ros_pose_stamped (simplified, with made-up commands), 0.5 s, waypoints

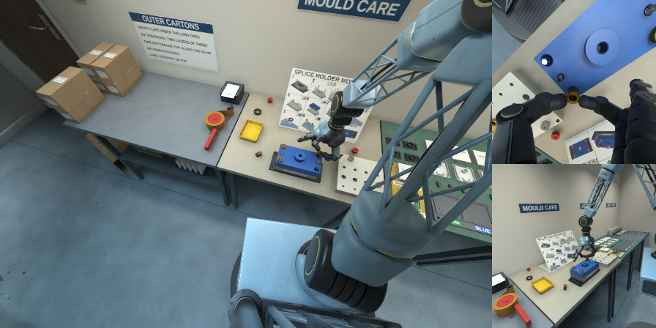R 542 -53 77, 0 -1 -100, 76 65 -1, 18, tips 0 -23 157, 30 106 172, 0 18 159, -30 108 170. Base. Camera 7 213 788, 51 7 -86, 14 -99 0
pose: {position: {x: 0.5416, y: -0.0531, z: 0.0773}, orientation: {x: 0.419, y: 0.908, z: -0.005, w: 0.004}}
gripper: {position: 0.0178}
thumb: {thumb_x: 0.0000, thumb_y: -0.0235, thumb_z: 0.1574}
index: {index_x: 0.0303, index_y: 0.1056, index_z: 0.1717}
middle: {middle_x: 0.0000, middle_y: 0.0176, middle_z: 0.1595}
ring: {ring_x: -0.0303, ring_y: 0.1078, ring_z: 0.1705}
base: {forward: 0.0000, left: 0.0000, turn_left: 0.000}

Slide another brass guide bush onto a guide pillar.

pose: {position: {x: 0.5416, y: -0.0531, z: 0.0893}, orientation: {x: 0.420, y: 0.908, z: -0.001, w: 0.002}}
gripper: {position: 0.0293}
thumb: {thumb_x: 0.0000, thumb_y: -0.0277, thumb_z: 0.1575}
index: {index_x: 0.0303, index_y: 0.1210, index_z: 0.1604}
middle: {middle_x: 0.0000, middle_y: 0.0247, middle_z: 0.1595}
ring: {ring_x: -0.0303, ring_y: 0.1174, ring_z: 0.1627}
base: {forward: 0.0003, left: 0.0000, turn_left: 0.000}
